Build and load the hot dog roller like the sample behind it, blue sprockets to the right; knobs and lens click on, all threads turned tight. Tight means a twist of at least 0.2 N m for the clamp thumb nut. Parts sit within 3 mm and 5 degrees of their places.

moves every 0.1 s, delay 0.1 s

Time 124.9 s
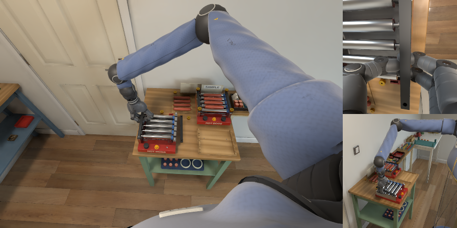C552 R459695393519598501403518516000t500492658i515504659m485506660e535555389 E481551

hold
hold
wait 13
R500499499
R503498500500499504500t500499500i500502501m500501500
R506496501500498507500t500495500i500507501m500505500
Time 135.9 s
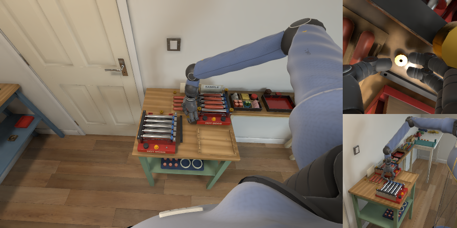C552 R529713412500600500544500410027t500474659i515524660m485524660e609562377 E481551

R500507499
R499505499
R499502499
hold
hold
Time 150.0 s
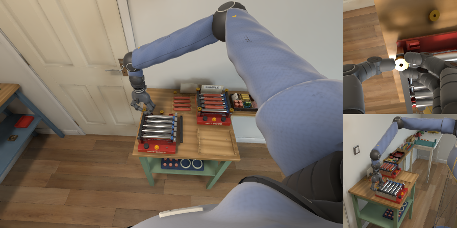C552 R457692409500600500592500462013t500481658i515517660m485515660e550554390 E481551

R500498499501548500500e502511500
R500498499501545500500
R500498499500545500500e504513499
R500498499500548500500
R500498499500550500500
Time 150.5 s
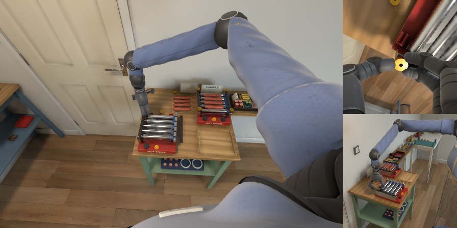C552 R457692410500600500530500405013t500481659i515517660m485515660e553561390 E481551

R500499499501551500500
R500498498501551499500e504517498
R500498498500551500500
R500498498500551500500
R500498498500551500500e502515498
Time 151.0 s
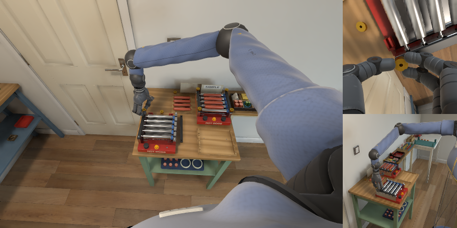C552 R457692410500600500440500420013t500481659i515517660m485515660e557569389 E481551

R500498498501551500500
R500498498501550500500
R500498498500550500500
R500498498500549500500
R500498498500549500500e500511498
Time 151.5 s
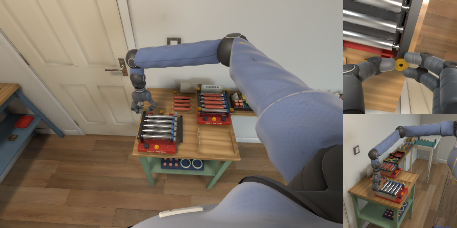C552 R458692410500600500400500500013t500481659i515517660m485515660e559578387 E481551

R499498498500549499500
R499498497500549499500
R499498497501550500500
R499498498501549500500
R499498498500549500500
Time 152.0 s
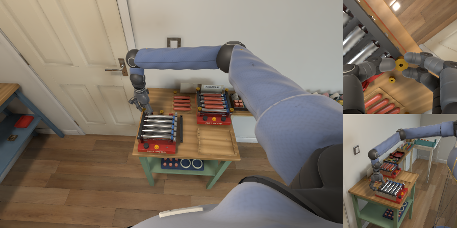C552 R458692409500600500438500578013t500481659i515517660m485515660e560584386 E481551

R499498498500540500500e499508498
R499498498501521500500
R499498499500506500500
R500498499500501500500t500505498i500495498m500497498
hold
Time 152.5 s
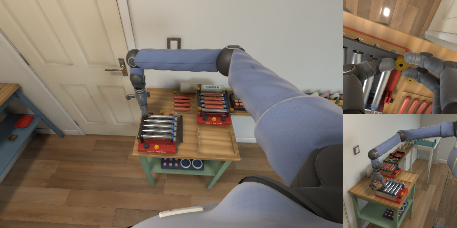C552 R458692409500600500479500598013t500481659i515517660m485515660e560588385 E481551

hold
R499498499500504500500t500503499i500497499m500498499e497494502
Rt500501500i500499500m500499500e497493502
R499498499500486500500t500499500i500501500m500501500
R500498499500465500500t500497500i500503500m500503500
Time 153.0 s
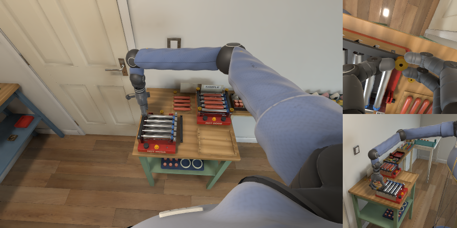C552 R458692409500600500483500599014t500480659i515517661m485516660e560586386 E481551

R500499499500454500500t500496499i500504499m500504499
R500499499500451500500m500503500e497488503
R500499499500451500500m500502500
R500498500500450500500t500501500
R500498499500451500500t500501500m500502500e496487503
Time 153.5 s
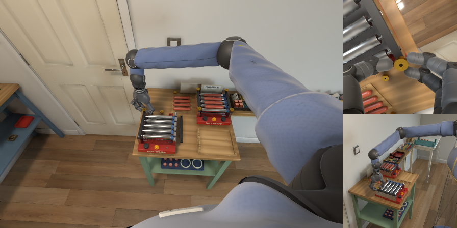C552 R458692409500600500414500550022t500476658i515521660m485520660e559580387 E481551

R499498499500451500500m500501500
R499498500500451500500m500501500
R499499499500450500500
R499498500500449499500e492483503
R499498499500449500500
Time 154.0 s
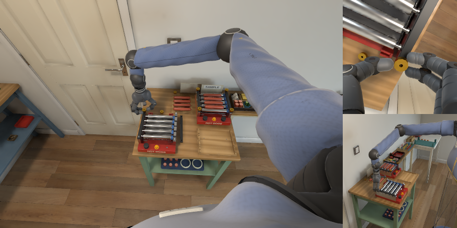C552 R458692410500600500408500462022t500477659i515521660m485521660e558574388 E481551

R499498499500449500500
R499499499499449500500
R498498499500449500500e490484502
R498498499500449500500
R498498498500449500500
